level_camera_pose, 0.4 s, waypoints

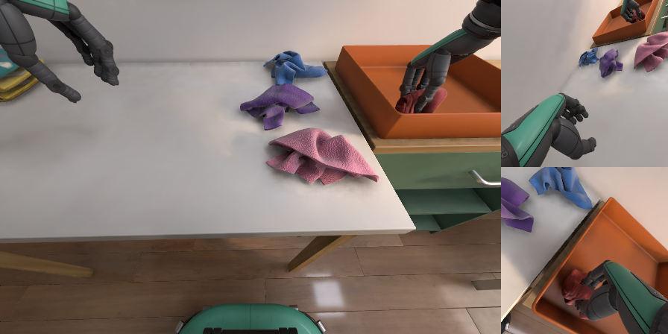R 359 235 348, 0 91 -42, -1 42 91, 11, tips 15 30 124, 21 56 126, 4 56 126, -13 50 122, -27 52 109. L -235 137 254, 1 100 0, -54 0 -84, 40, tips 15 -20 124, 21 -74 126, 4 -74 125, -13 -75 122, -28 -77 109. Base. Head 0 32. Camera 1088, 0 80 60, 100 0 0
R590559337500591458499542591011t500500500i500500500m500500500r500500500l500500500 L441534314501600500446500416040t500500500i500500500m500500500r500500500l500500500 B500500500 E500500

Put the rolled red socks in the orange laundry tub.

R590560337501581442500558581007t500502499i500498499m500499499l499501500
